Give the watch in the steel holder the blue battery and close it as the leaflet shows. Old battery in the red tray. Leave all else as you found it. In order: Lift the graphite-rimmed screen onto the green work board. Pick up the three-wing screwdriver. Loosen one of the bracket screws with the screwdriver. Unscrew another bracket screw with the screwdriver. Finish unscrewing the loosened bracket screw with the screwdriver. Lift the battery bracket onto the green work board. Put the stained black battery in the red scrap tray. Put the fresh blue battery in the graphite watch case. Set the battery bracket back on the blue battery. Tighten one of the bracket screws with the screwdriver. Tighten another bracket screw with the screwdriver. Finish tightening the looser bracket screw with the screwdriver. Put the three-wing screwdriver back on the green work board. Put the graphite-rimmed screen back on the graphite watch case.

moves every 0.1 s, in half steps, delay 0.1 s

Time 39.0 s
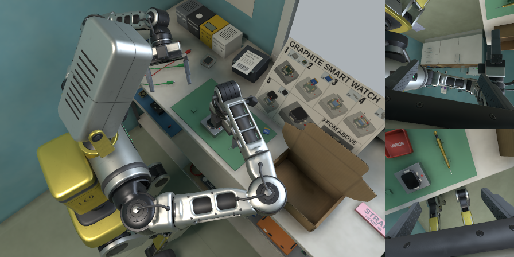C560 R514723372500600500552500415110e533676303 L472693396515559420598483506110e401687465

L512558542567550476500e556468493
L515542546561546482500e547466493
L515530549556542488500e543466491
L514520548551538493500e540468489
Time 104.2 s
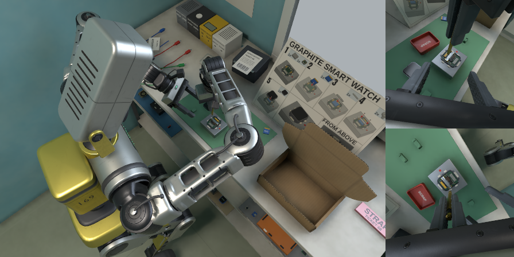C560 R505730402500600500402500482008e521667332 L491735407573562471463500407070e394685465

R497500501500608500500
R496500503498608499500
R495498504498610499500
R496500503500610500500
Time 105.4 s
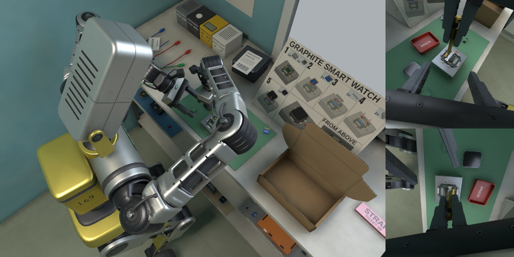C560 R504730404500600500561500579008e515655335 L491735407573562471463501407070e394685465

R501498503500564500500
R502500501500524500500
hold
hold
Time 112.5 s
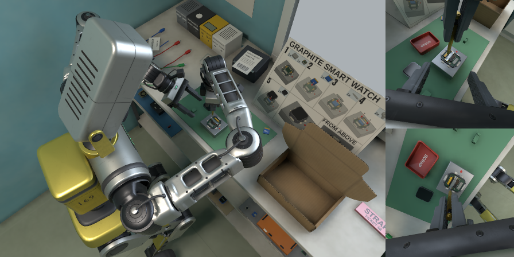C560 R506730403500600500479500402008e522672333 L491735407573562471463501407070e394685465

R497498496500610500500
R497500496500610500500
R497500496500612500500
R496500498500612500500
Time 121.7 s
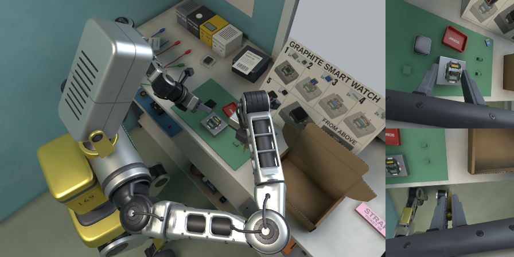C560 R529707351501600501576500436008e529667280 L499735406559580513561466429043e428688460

R516490461 L512500495471428521494e559504470
R507496481 L513502493471428521500e551508470
L514502491472430519494e548504468
R500500500 L514502489472430519500e539510473
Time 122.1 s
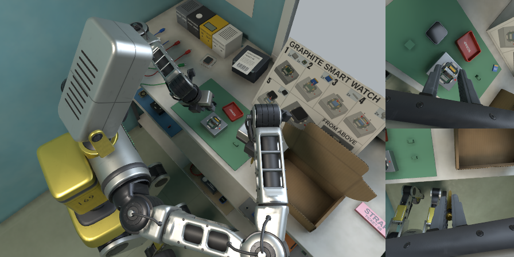C560 R533705342501600501576500436008e527667271 L502735405536591520592468479031e441689453

L514500489472430519495e534514473
R500500500 L514502487472432519500e528510476
L511506488475436518497
L512508490479448514500
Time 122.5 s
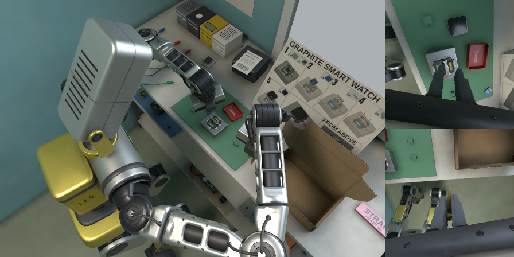C560 R533705342501600501576500436008e527667271 L505736402513598513593483533020e449692447

L509514491484460510500
L505526494487472507500
L505536496490480506500
L504540497495488504500
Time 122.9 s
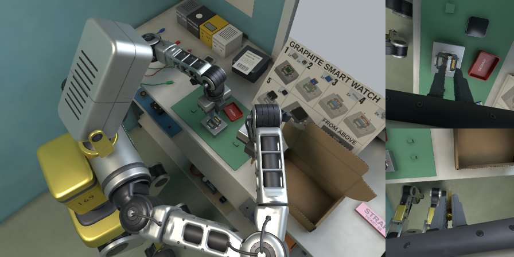C560 R533705342501600501576500435008e527667271 L507739401502600502578497562017e451695445

L501538498
L500524500
hold
hold
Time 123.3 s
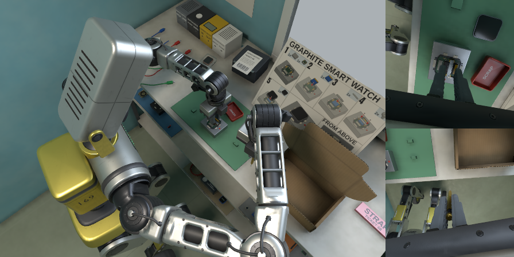C560 R533705342501600501576500435008e527667271 L507746400499600500575501566017e451699444

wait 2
L500506500500500500497
L501512498
L499514497
L499510497
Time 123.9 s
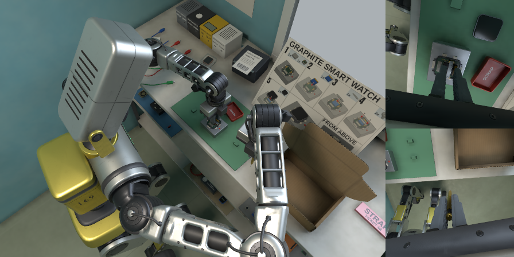C560 R533705342501600501576500435008e527667271 L507748400499600500575500566014e451699444

L500506500
hold
hold
hold
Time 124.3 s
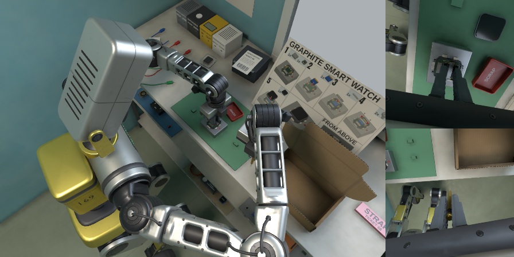C560 R533705342501600501576500435008e527667271 L507749400499600500575500566014e451700444

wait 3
L499496502
L497494501
hold
L500500500
L502502501
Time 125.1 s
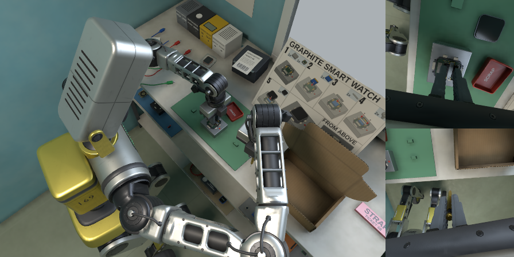C560 R533705342501600501576500435008e527667271 L507748400499600500575500566014e450700444

L500504500
hold
hold
hold
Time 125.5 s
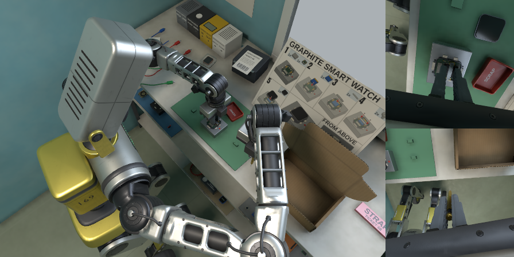C560 R533705342501600501576500435008e527667271 L507749400499600500575500566014e450700444

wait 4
L502496501
L502494501
hold
hold
L500502500
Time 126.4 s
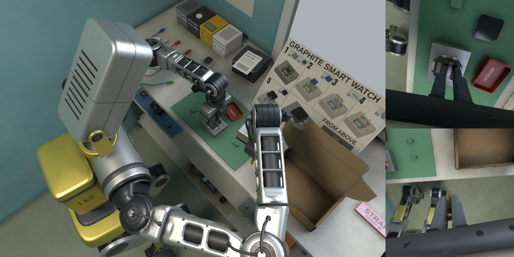C560 R533705342501600501576500435008e527667271 L507748400499600500575500566014e450699444

L500504500
hold
hold
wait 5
L501496498
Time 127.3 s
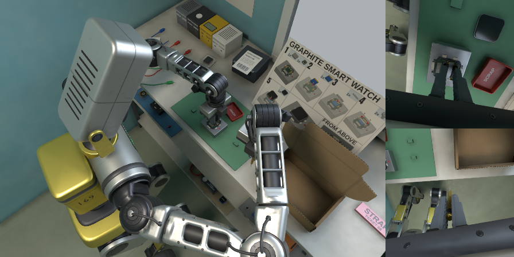C560 R533705342501600501576500435008e527667271 L507749400499600500575500566014e450700444

L501494498
hold
hold
L500502500
L500504500
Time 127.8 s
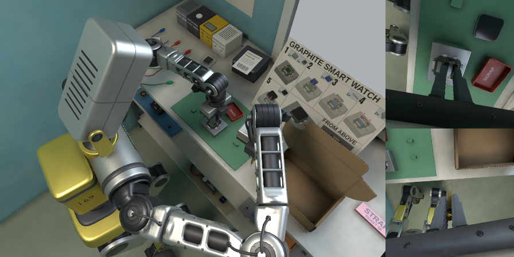C560 R533705342501600501576500435008e527667271 L507748400499600500575500566014e451699444

hold
hold
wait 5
L498502499
L498506499
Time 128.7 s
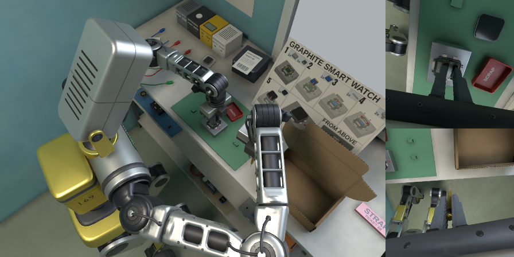C560 R533705342501600501576500435008e527667271 L507748400499600500575500566014e451700444

L498506499500498500500
hold
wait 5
L499500502
hold
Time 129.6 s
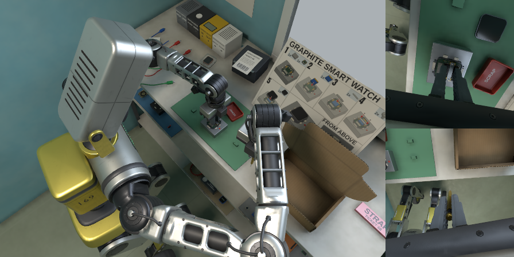C560 R533705342501600501576500435008e527667271 L507749400500600500574500567014e450700444

hold
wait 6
L502500501
hold
hold
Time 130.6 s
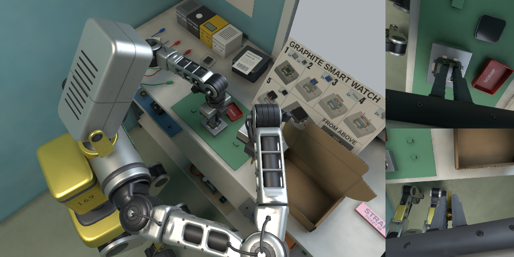C560 R533705342501600501576500435008e527667271 L507749400499600500574500567014e450700444

hold
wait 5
L500500500500500500495
hold
hold
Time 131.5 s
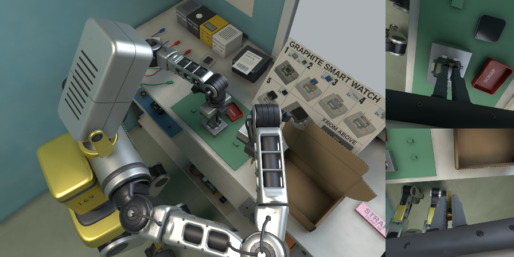C560 R533705342501600501576500435008e527667271 L507749400499600500574500567007e450700444

hold
hold
L500500500500500500497
hold
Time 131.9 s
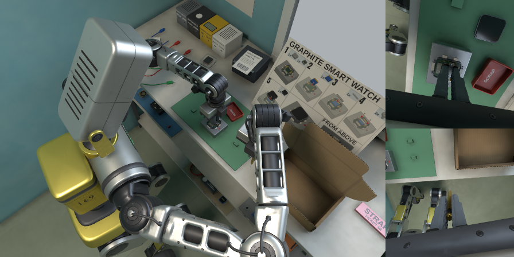C560 R533705342501600501576500435008e527667271 L507749400499600500574500567006e450700444

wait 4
L502498501
hold
L502496501
L500496500
L500496500
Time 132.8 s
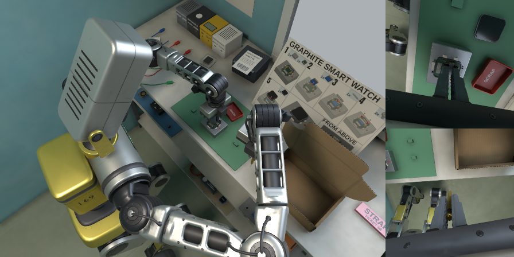C560 R533705342501600501576500435008e527667271 L507749400499600500574501567006e450700444

hold
hold
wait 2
L496488503
L488480510
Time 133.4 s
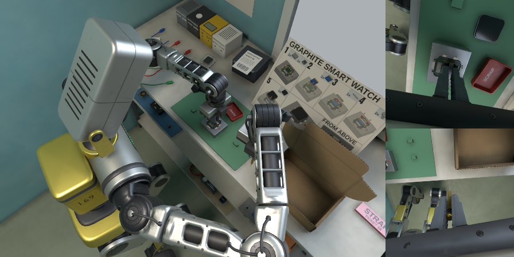C560 R533705342501600501576500435008e527667271 L507748400500600500574500567006e450700444

L467482528
L448494548500502500500
L436500559
L431502559
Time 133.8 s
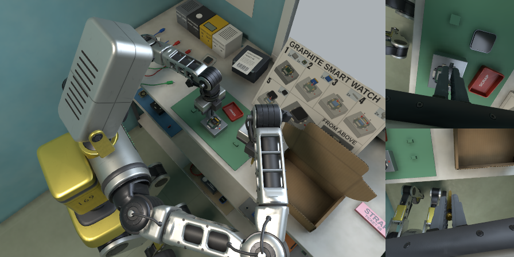C560 R533705342501600501576500435008e527667271 L501745406500600500575500567006e444698450

L438506551500500500500
L452512540
L471526526
L486536513
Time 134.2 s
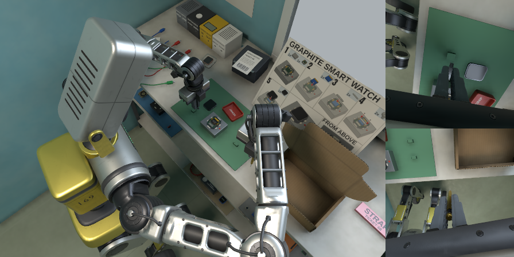C560 R533705342501600501576500435008e527667271 L488747417500600500575500566006e429699458

L495538504
L499532502
L500522500
L500512500
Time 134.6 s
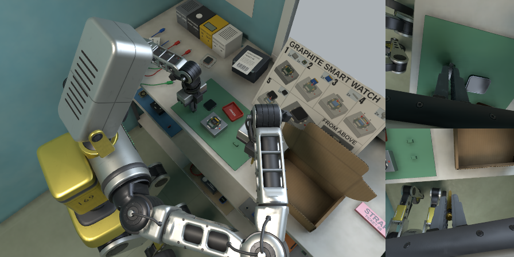C560 R533705342501600501576500435008e527667271 L486754419500600500575500566006e426702459

L501506498
L500506500
L500504500
L500502500500500500508
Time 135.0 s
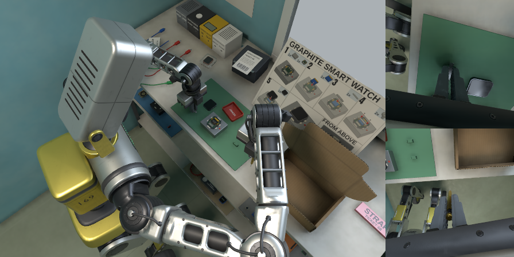C560 R533705342501600501576500435008e527667271 L486756418500600500575500566006e426703458

hold
hold
hold
L500486500
L501466498500502500504
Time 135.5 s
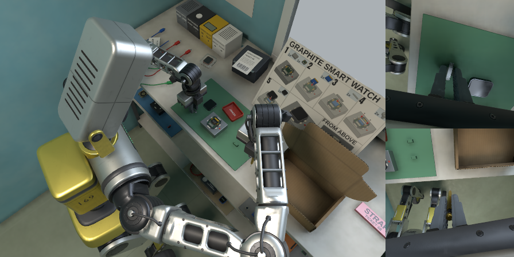C560 R533705342501600501576500435008e527667271 L486756418500600500575500566014e426703458

L514446489
L529440474500500500511
L551460454
L570486439500500500509
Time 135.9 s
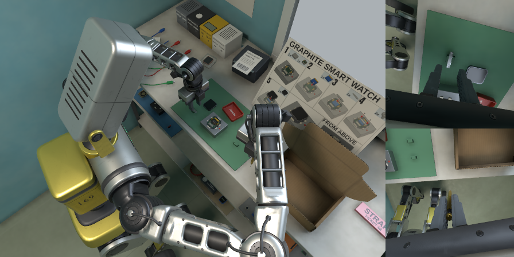C560 R533705342501600501576500435008e527667271 L489746416500600500575500566029e430699457

L574500435
L567502440
L546508459
L525514477
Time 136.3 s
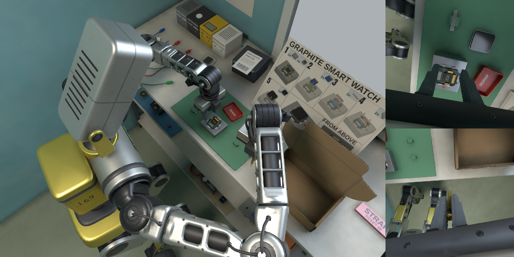C560 R533705342501600501576500435008e527667271 L504745403500600500575500566038e447698447

hold
L503504499500500500503
hold
L500500500
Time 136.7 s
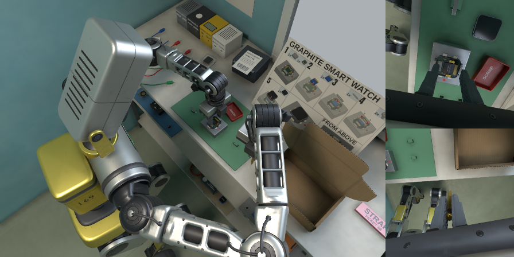C560 R533705342501600501576500435008e527667271 L507746400500600500575500566041e450699444

hold
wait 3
L500506500500500500496
L500514500
L500516500500500500497
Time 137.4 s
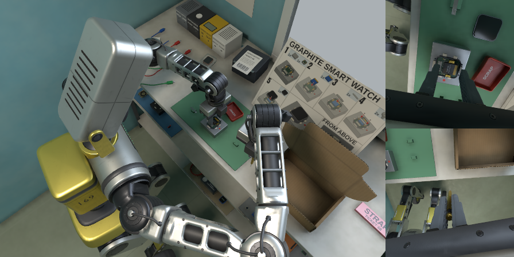C560 R533705342501600501576500435008e527667271 L507747400500600500575500566037e450699444

L500512500
L500508500
hold
hold
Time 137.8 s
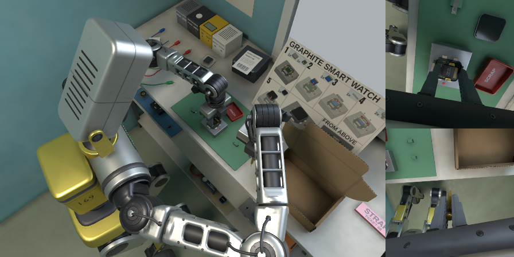C560 R533705342501600501576500435008e527667271 L507750400500600500575500566034e450700444

L500500500500500500496
hold
L500500500500500500496
hold
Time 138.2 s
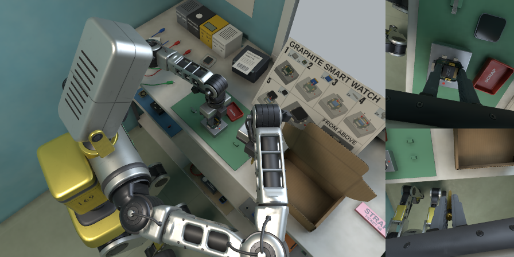C560 R533705342501600501576500435008e527667271 L507750400500600500575500566026e450700444

L500498500500500500496
hold
hold
hold
L500494500
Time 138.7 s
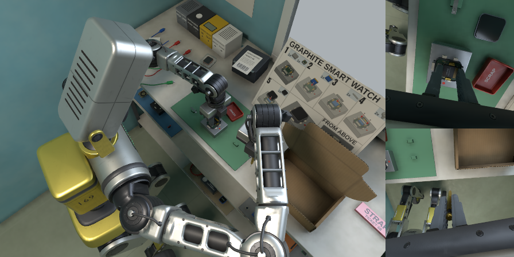C560 R533705342501600501576500435008e527667271 L507749400500600500575500566025e450700444

L500484500
L500474500
L500472500
L500482500
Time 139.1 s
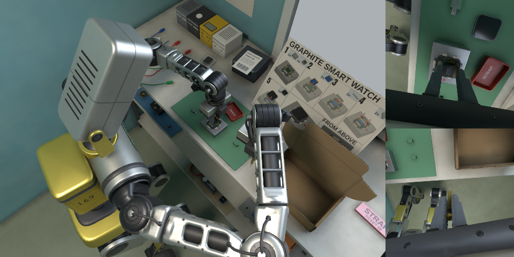C560 R533705342501600501576500435008e527667271 L507746400500600500575500566025e450699444

hold
hold
L500500500 B500500499
B500500490
B500500475
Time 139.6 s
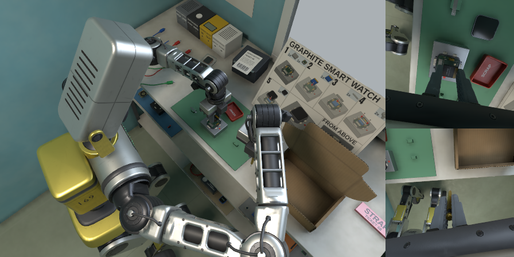C560 R533705341501600501576500435008e527667271 L507744400500600500576500566025e451698444

L501500498 B500500458
R499500497 L502500496 B500500445
R499500497 B500500436
B500500434
